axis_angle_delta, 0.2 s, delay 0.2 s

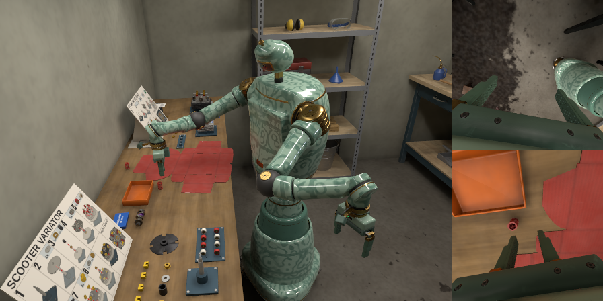R 574 -180 79, 0 1 -100, -31 -95 -1, 38. L 154 573 83, 0 0 -100, 0 -100 0, 110. Base. Camera 830 1114 832, -37 -81 -46, -90 43 -4

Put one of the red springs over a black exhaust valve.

right position: 2.7 2.7 -0.6; rotation: -0.02 -0.15 -0.99 5.3
left position: 0.0 0.0 0.0; rotation: -0.82 -0.57 -0.10 0.1
base: 0.0 0.0 0.0
